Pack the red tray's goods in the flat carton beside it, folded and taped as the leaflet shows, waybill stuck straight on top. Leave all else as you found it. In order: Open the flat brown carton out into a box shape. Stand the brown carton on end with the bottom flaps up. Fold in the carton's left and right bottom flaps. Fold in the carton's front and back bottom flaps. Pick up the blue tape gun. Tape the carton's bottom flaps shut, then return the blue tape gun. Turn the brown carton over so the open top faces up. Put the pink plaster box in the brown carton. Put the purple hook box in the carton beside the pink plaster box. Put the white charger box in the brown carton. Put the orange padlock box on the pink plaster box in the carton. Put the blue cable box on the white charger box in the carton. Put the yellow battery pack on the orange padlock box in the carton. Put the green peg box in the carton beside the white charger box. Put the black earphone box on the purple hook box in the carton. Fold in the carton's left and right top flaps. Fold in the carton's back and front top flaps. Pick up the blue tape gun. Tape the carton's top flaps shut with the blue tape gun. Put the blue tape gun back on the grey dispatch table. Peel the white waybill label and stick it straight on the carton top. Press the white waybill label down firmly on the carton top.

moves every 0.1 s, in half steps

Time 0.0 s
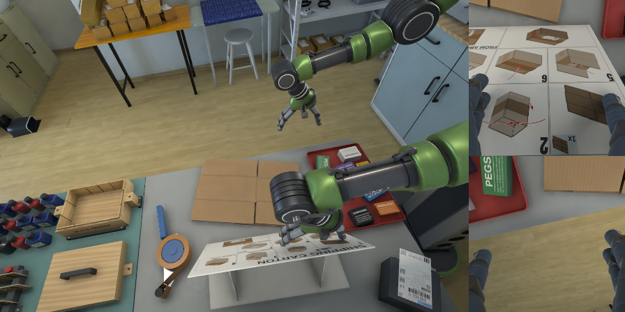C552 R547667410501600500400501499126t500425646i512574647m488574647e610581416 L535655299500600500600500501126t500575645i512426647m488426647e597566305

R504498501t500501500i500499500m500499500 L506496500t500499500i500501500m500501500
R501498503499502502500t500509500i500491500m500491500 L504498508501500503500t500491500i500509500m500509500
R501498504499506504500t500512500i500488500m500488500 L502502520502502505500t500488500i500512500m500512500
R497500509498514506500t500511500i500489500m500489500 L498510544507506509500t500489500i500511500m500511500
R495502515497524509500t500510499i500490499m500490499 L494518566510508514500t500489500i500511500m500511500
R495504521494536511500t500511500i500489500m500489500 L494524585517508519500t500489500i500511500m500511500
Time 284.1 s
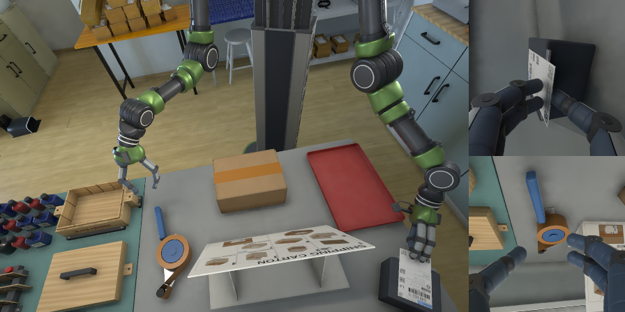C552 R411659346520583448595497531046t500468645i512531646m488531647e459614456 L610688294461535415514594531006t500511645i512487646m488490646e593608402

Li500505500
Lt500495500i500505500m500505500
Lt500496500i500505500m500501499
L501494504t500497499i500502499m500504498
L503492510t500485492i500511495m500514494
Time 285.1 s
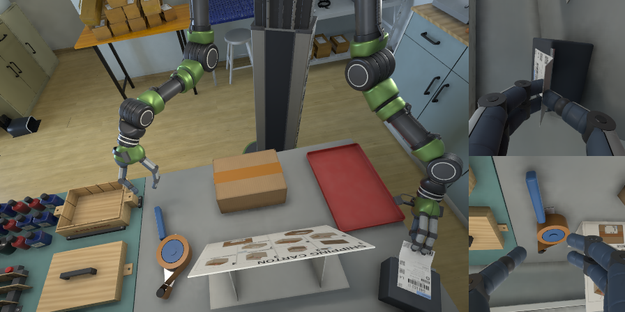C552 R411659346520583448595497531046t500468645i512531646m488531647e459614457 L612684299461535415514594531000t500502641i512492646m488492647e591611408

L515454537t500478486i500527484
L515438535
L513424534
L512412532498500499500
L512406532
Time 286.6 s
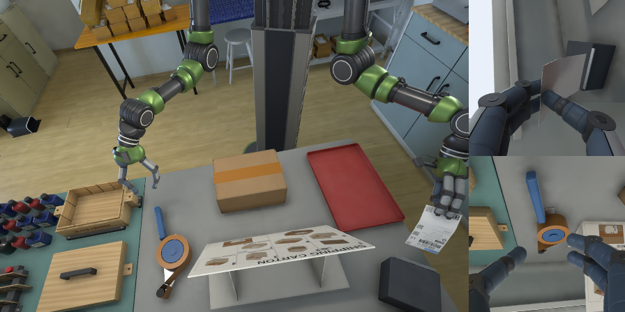C552 R411659346520583448595497531046t500468645i512531646m488531647e459614456 L618654311461534414515594531000t500502642i512492646m488493647e584615422

R508498503503508492500t500510500i500490500 L480468508499504502500
R514498503506516483500t500506500i500495500m500495500 L461444516499510502500
R520498503509524475500t500504500i500495500m500495500 L443426525497514501500t500480488i500528482
R526498505511534468500t500502500m500495500 L424416531497520503500
R530498504513540462500i500498500m500498500 L409416536497524503500
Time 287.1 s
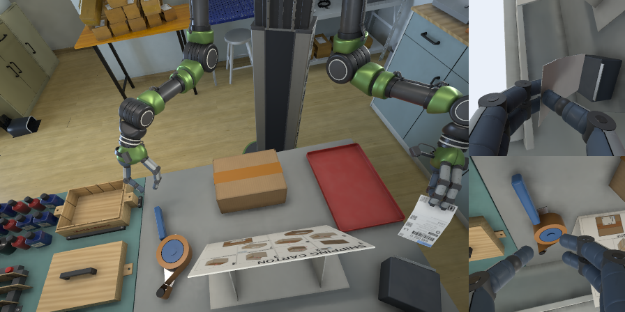C552 R415659346523582448597484518030t500476645i512522646m488524647e459614455 L609643314455533417516594530000t500502642i512492646m488493647e581616425

R534498505515546457500t500510497i500492498m500492498 L397422540496526505500
R539498505517548451500t500503499i500497499m500497499 L389432544496528505500t500480489i500529482m500530481
R540498506518550449500t500509497i500493498m500492498 L382444546496530505500
R542496506518552447500t500496502i500503501m500501501 L377454548496532505500
R542496506518554447500m500502501 L375464550496534505500
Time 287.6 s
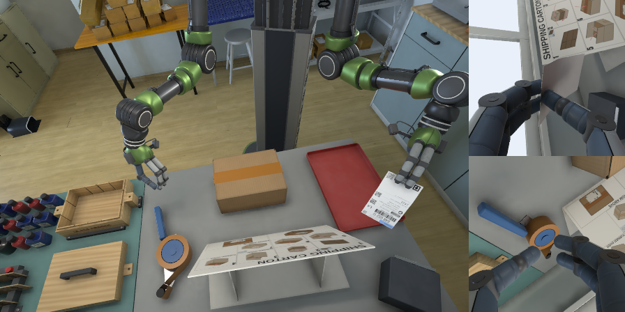C552 R423658347533579448586452482016t500484643i512516645m488517645e458612450 L586630323439530427518595524000t500502642i512492646m488493647e576617433

R544498507519556445500 L373472549495534507500
R545498505520556443500t500497501 L373478549495534507500
R547496506520556443500 L370484550495534507500t500481490i500529481
R547496506520556443500 L370488550495534507500
R546498508520556443500 L370492550496534505500
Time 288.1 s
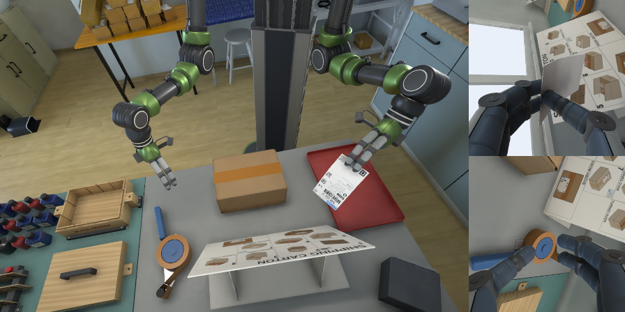C552 R432658348540571442547430446025t500478646i512520646m488521646e456611448 L559625333423526442519597517000t500503642i512492646m488493647e572617441

R546498508518556443500 L370494550496532505500
R546498508518556443500 L370498550496532505500
R546498508518554443500 L372506551496532505500
R546498508520554443500 L373512549495534507500
R546498508519554445500 L374522547495534507500
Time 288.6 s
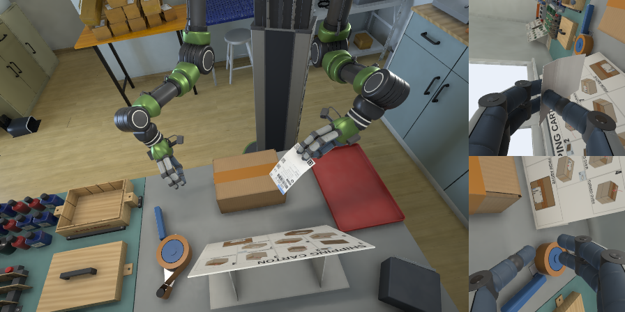C552 R442657348542563434492430429025t500478646i512520646m488521646e457612449 L532625343411522461519598510000t500503642i512493646m488493647e573616447

R546498508518554447500 L376534546496532505500t500481491m500531480
R546498508516552448500 L381548545496530505500
R544498507515548450500 L387562543496528505500
R539498505514544454500 L400574539497526503500
R532498505512538460500 L412578533499522504500
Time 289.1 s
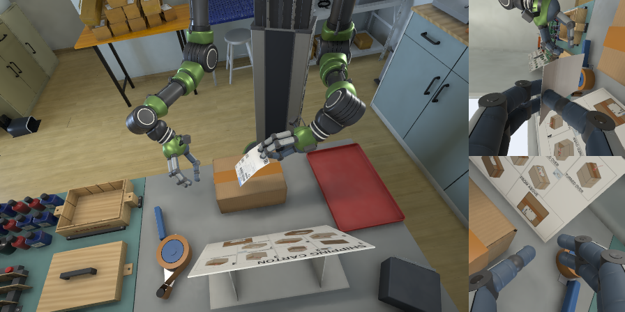C552 R451657349538557427444451433025t500478646i512520646m488521646e459614455 L507635353404518480517598504000t500503643i512492646m488493647e576616447

R524498504509528469500 L434570526499516502500
R518498504507520479500 L454556518499512502500i500530480
L475534510
hold
R503498503
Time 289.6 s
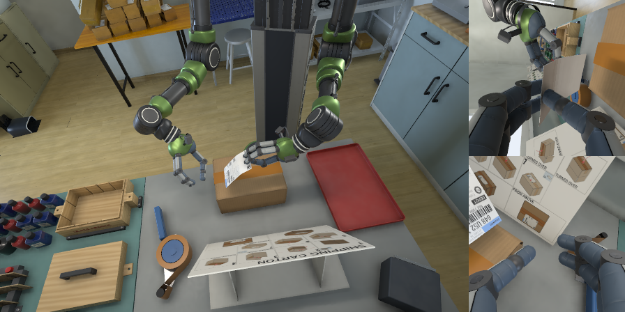C552 R454657349535555424428464440025t500478646i512520646m488521646e461615458 L497646356402516488516599502000t500503643i512492646m488493647e576617445

hold
R501498503498500499500 Lt500482491m500531479
hold
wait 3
R502500501 L502500501
hold
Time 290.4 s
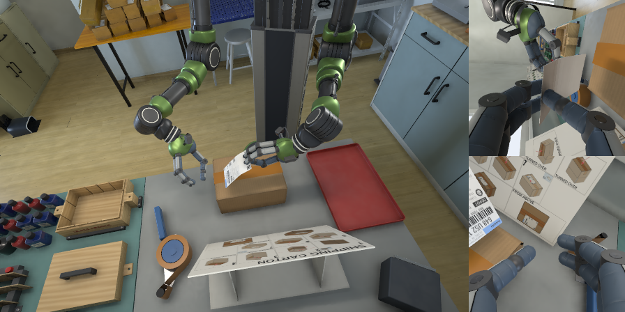C552 R454657349535554424428464441025t500478646i512520646m488521646e461615458 L497646356402516488516599502000t500503643i512493646m488493647e576617445

hold
L502498501
Li500531479
R501498503
hold
R503500503 L503504503
R508502503 L505512504
R514506503 L511528504501498498500m500532478
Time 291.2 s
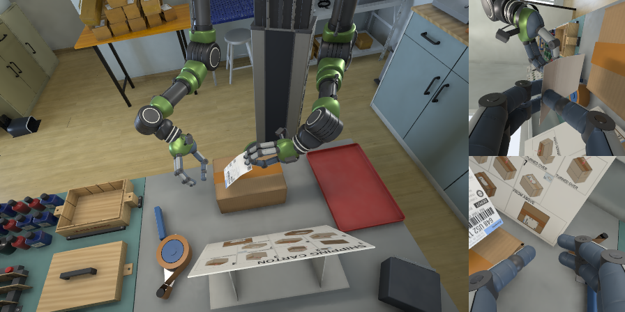C552 R455657349535554424428464441025t500478646i512520646m488521646e461615458 L498647356402516488516599502000t500503643i512493646m488493647e576617445

R522510503 L516544503499498496500
R530514504 L524554504501498492500
R540518506500498500500 L528558504500498487500
R549520506 L530552504502498482500
R556522509 L530544504502498475500
